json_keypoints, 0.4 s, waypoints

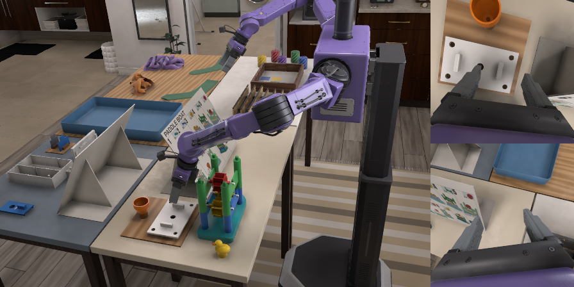R 550 -195 323, 52 25 -82, 44 -90 0, 80. L 543 428 93, 34 1 -94, 3 -100 0, 80. Base. Camera -4 1512 963, 30 -81 -50, -95 -30 -7
{"right": {"points": [487.7, -225.3, 421.6, 527.9, -150.4, 323.4, 571.4, -240.2, 323.4]}, "left": {"points": [502.0, 426.7, 205.8, 544.6, 378.1, 93.0, 541.2, 477.9, 92.9]}, "base": [0.0, 0.0, 0.000]}

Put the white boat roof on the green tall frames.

{"right": {"points": [487.2, -225.4, 421.8, 527.5, -150.4, 323.6, 571.0, -240.2, 323.6]}, "left": {"points": [501.4, 427.5, 195.4, 542.3, 377.3, 82.7, 542.1, 477.2, 82.4]}, "base": [-0.1, 0.0, 0.000]}
